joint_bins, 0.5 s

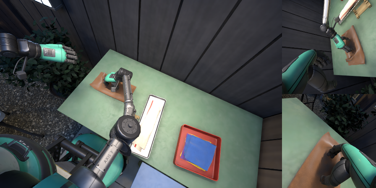R joints 66 9 -75 45 98 -60 -70, 547 25 785, -1 -1 -100, -3 100 -1, 62, tips 15 8 124, 23 86 125, 6 86 125, -10 40 67, -21 40 60. L joints 37 62 -27 131 59 -69 -21, 468 196 1029, 43 24 -87, -46 89 1, 52, tips 15 -14 124, 21 -80 125, 4 -80 125, -13 -81 121, -27 -83 109. Torso joints 286. Base. Camera 238 -305 1560, 41 15 -90, 45 -89 5

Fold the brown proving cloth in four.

127 125 129 122 128 128 124 167 128 128 128 128 128 128 128 128 128 128 128 128 128 128 128 128 128 128 128 128 128 128 136 128 128 128 128 128 128 128 128 128 128 128 128 128 128 128 128 128 128 128
